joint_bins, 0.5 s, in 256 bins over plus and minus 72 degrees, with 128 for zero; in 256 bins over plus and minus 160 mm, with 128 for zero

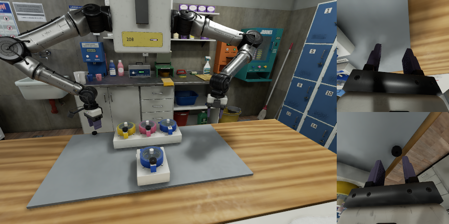R joints 50 60 -121 125 26 -58 -40, 197 -282 74, 0 1 -100, -75 -66 0, 41. L joints 54 71 -99 121 54 -61 36, 316 348 150, 0 0 -100, 42 91 0, 50. Torso joints 574. Base. Camera 1000 -38 504, -89 18 -42, 19 98 2

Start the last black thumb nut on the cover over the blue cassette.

125 127 128 122 126 133 128 112 128 128 128 128 128 128 128 134 128 128 128 128
